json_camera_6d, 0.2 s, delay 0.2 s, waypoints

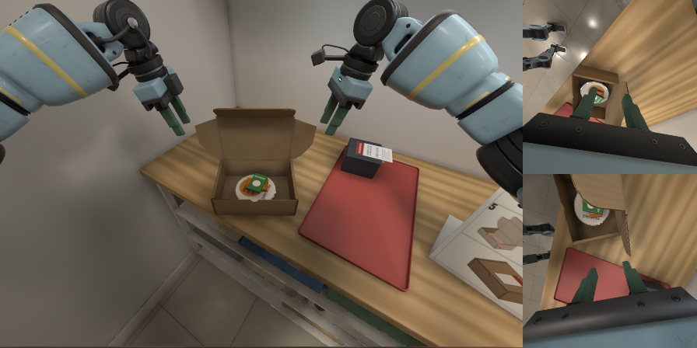R 171 -127 489, -21 69 69, -1 -71 71, 46. L -204 -127 491, 22 67 71, -1 -73 69, 46. Base. Head 0 45. Camera 492, 0 -71 -71
{"right": {"position": [0.171, -0.127, 0.489], "rotation": [-0.978, -0.144, -0.154, -0.007, -0.709, 0.705], "gripper": 0.046}, "left": {"position": [-0.204, -0.127, 0.491], "rotation": [-0.976, 0.156, 0.153, -0.008, -0.727, 0.687], "gripper": 0.046}, "base": [0.000, 0.000, 0.000], "head": [0.001, 0.785]}

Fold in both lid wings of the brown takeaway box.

{"right": {"position": [0.157, -0.153, 0.520], "rotation": [-0.979, -0.144, -0.146, 0.002, -0.719, 0.695], "gripper": 0.046}, "left": {"position": [-0.190, -0.153, 0.522], "rotation": [-0.976, 0.154, 0.155, -0.007, -0.733, 0.681], "gripper": 0.046}, "base": [0.000, 0.001, 0.000], "head": [-0.007, 0.784]}
